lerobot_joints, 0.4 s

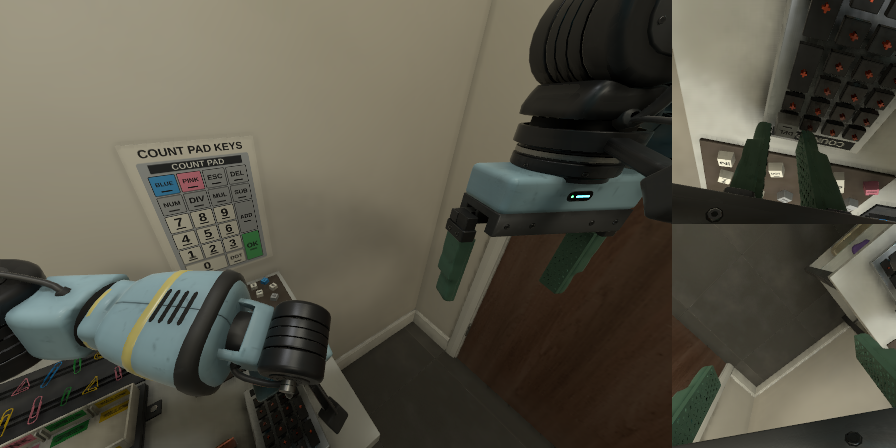R joints 143 45 -71 115 -59 113 -100, 385 -197 305, 0 0 -100, 0 100 0, 110. L joints 123 18 -99 117 -110 96 -53, 452 59 44, 33 18 -92, -46 89 0, 22. Torso joints 346. Base. Camera 225 -8 473, 87 -8 -49, -9 -100 0
{"right_j1.pos": 142.6, "right_j2.pos": 44.5, "right_j3.pos": -70.5, "right_j4.pos": 115.4, "right_j5.pos": -59.4, "right_j6.pos": 112.8, "right_j7.pos": -100.1, "right_grip.pos": 100, "left_j1.pos": 122.7, "left_j2.pos": 18.0, "left_j3.pos": -98.8, "left_j4.pos": 116.9, "left_j5.pos": -110.3, "left_j6.pos": 95.6, "left_j7.pos": -53.2, "left_grip.pos": 20, "t1.pos": 345.9, "forward.pos": 0.0, "left.pos": 0.0, "turn_left.pos": 0.0}

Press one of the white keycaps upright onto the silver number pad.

{"right_j1.pos": 142.6, "right_j2.pos": 44.5, "right_j3.pos": -70.5, "right_j4.pos": 115.4, "right_j5.pos": -59.4, "right_j6.pos": 112.8, "right_j7.pos": -100.1, "right_grip.pos": 100, "left_j1.pos": 123.4, "left_j2.pos": 18.3, "left_j3.pos": -98.2, "left_j4.pos": 117.0, "left_j5.pos": -109.5, "left_j6.pos": 95.9, "left_j7.pos": -53.8, "left_grip.pos": 20, "t1.pos": 345.9, "forward.pos": -0.1, "left.pos": -0.2, "turn_left.pos": 0.0}
